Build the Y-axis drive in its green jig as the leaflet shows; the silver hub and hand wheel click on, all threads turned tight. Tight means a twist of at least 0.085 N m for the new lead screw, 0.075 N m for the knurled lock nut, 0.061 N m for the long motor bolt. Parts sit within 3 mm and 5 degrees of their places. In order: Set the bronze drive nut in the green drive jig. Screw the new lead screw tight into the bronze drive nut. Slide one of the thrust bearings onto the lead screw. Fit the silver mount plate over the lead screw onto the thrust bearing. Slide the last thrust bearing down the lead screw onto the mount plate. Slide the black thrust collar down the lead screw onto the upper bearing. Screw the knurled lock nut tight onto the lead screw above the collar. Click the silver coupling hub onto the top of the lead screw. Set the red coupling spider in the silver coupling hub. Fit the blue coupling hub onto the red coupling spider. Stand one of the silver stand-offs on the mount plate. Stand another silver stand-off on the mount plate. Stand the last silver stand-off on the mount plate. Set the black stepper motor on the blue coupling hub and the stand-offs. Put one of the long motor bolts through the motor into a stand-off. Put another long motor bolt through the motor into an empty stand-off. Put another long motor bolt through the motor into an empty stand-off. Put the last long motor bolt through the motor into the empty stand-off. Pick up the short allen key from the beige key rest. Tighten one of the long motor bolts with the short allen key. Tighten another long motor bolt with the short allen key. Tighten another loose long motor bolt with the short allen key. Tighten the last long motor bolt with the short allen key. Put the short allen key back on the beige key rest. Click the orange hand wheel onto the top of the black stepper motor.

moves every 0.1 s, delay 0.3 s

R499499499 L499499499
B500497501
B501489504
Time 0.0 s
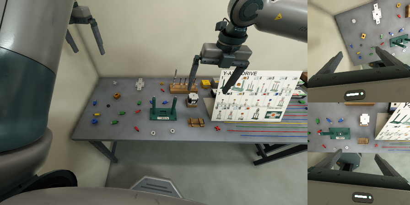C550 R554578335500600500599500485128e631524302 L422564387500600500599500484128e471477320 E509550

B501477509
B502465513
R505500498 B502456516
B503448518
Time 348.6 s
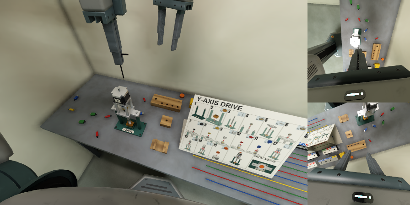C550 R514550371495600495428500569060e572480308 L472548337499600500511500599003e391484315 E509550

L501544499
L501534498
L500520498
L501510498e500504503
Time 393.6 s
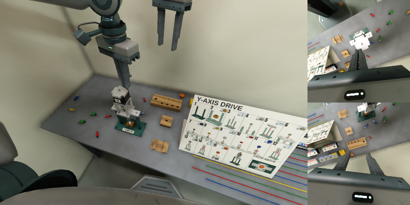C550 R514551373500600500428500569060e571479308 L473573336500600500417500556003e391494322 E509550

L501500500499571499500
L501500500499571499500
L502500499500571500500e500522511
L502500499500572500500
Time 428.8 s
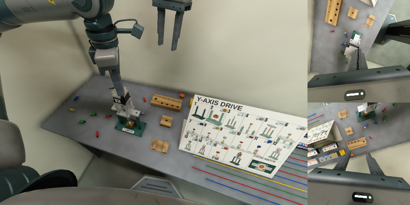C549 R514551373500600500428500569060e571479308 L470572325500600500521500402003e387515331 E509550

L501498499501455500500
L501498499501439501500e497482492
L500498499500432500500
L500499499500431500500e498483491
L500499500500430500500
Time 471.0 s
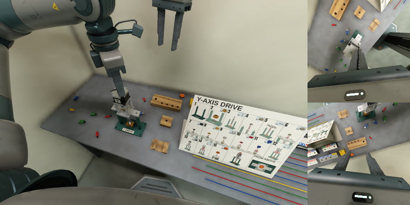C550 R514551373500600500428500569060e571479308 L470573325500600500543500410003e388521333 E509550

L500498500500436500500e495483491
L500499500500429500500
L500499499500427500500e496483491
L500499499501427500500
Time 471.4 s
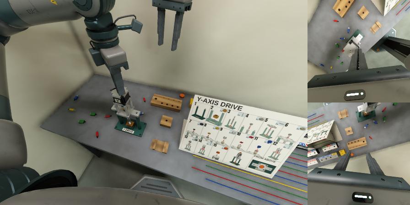C550 R514551373500600500428500569060e571479308 L471571325500600500555500417003e388517332 E509550

L500499498501427500500e497481489
L500499498500427500500
L500499498500427500500e498481489
L500499498500427500500
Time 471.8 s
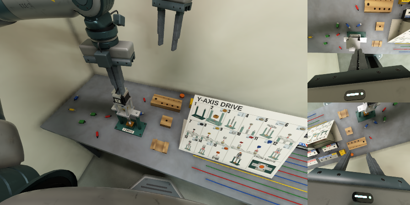C550 R514551373500600499428500569060e571479308 L470571325500600500600500496003e386511328 E509550

L500499498501427500500e499480489
L501499498501428500500
L501498498500428500500e501480489
L501499497500430500500
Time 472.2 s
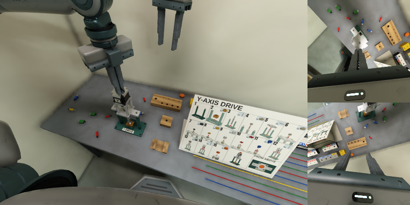C550 R514551373500600500428500569060e571479308 L470571325500600500575500566003e386504325 E509550

L501500498500443500500
L501502498501460500500
L500502499500479500500
L501502499500491500500
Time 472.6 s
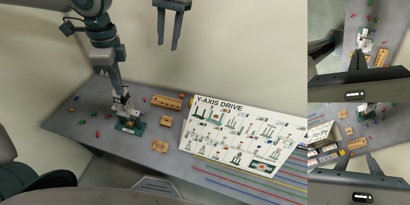C550 R514551373500600500428500569060e571479308 L470571325500600500487500599003e386497321 E509550

L501502499e502499500
L501503498
L501502498
hold
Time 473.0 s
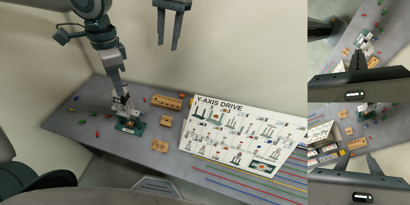C550 R514551373500600500428500569060e571479308 L470572325500600500454500589003e386495319 E509550

L501500498500500500500
hold
hold
L501500499500523500500
L501500499500546500500e499516510
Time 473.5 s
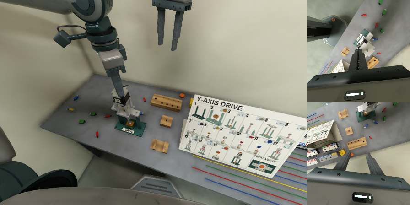C550 R514551373500600500428500569060e571479308 L470573325500600500453500588003e386495319 E509550

L501500500499564500500
L501500500499569500500e499521512
L501500500499570500500
L502500499500568500500
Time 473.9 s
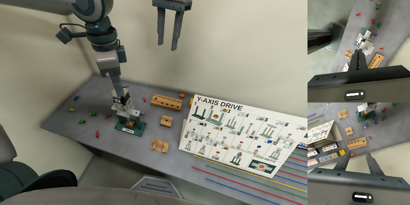C550 R514551373500600500428500569060e571479308 L470573325500600501483499599003e386497320 E509550

L502500499500556500500e500516509
L501500499500541500500
L501500499499523500500
hold
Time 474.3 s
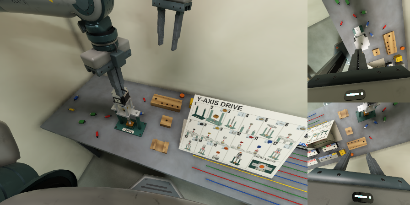C550 R514551373500600500428500569060e571479308 L470573325500600500560500580003e386503324 E509550

hold
L501500498500501500500
hold
hold
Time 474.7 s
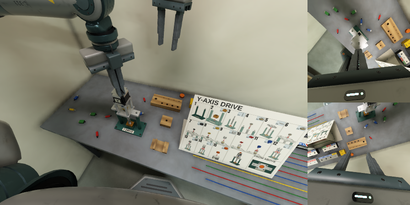C550 R514551373500600500428500569060e571479308 L470573325500600500580500560003e386506326 E509550

L501500498500512500500
L501500499500524500500
L501500499500530500500
L501500499499528500500
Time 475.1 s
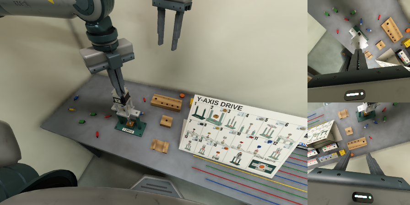C550 R514551373500600500428500569060e571479308 L470573325500600500580500559003e386506326 E509550

L501500499500519500500
L501500499500510500500
hold
hold
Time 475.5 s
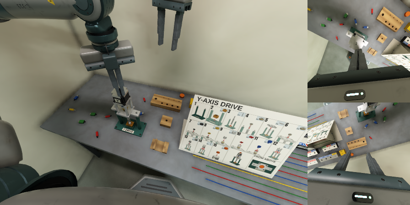C550 R514551373500600500428500569060e571479308 L470573325500600500595500531003e386509327 E509550

hold
L501500498500512500500e502501501
L502500498500524500500
L502500498500530500500
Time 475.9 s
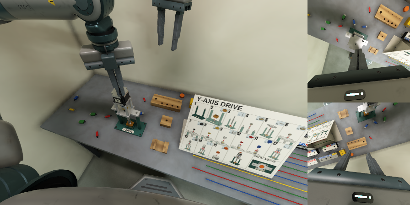C549 R514551373500600500428500569060e571479308 L470573326500600500597500526003e386510328 E509550

L502500499500528500500
L501500499499519500500
hold
hold
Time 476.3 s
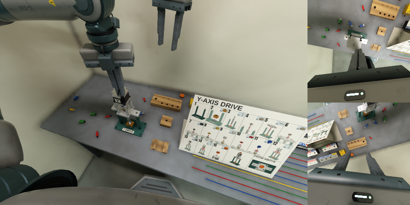C550 R514551373500600500428500569060e571479308 L470573325500600500600500505003e386511328 E509550

L501500498500501500500
hold
hold
L501500498500513500500
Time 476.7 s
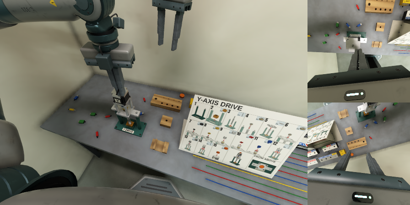C550 R514551373500600500428500569060e571479308 L470573326500600500599500488003e386513329 E509550

L501500498500524500500e502506503
L502500498500530500500
L502500498500528500500
L501500499500519500500
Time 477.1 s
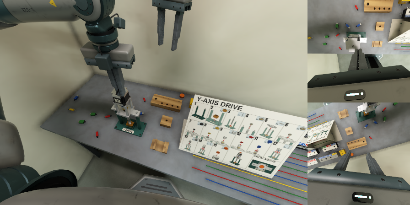C550 R514551373500600500428500569060e571479308 L470573325500600500598500480003e386513329 E509550

hold
hold
L501500498500501501500
hold
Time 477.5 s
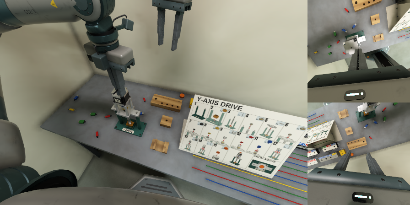C550 R514551373500600500428500569060e571479308 L470573325500600500588500453003e387515330 E509550

hold
hold
L501500498500522500500e501506503
L501500498500542500500
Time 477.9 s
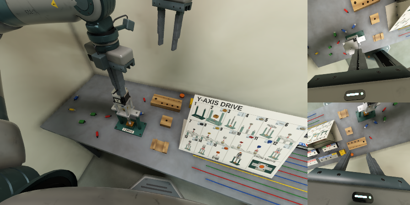C550 R514551373500600500428500569060e571479308 L470573325500600500587500452003e387515330 E509550

L501500498500548500500
L501500498499538500500e503512505
L501500499500522500500
L501500499500510500500
